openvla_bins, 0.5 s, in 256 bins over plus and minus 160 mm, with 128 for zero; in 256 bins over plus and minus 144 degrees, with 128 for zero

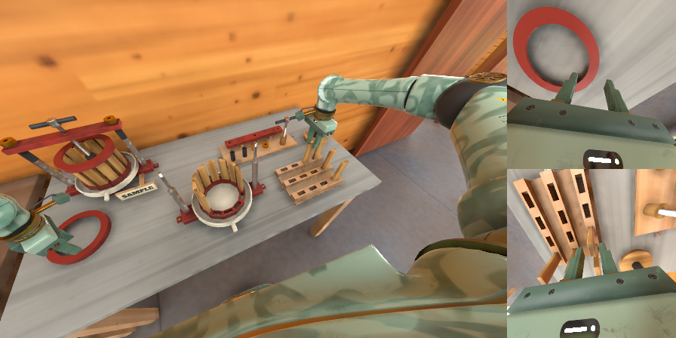R 235 -107 674, -1 63 78, -41 -71 57, 28. L -539 220 499, 0 63 77, 81 45 -37, 50. Base. Camera 1389, 0 -63 -78

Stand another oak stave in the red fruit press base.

128 140 143 128 128 128 66 128 128 128 128 128 128 116 128 128 128
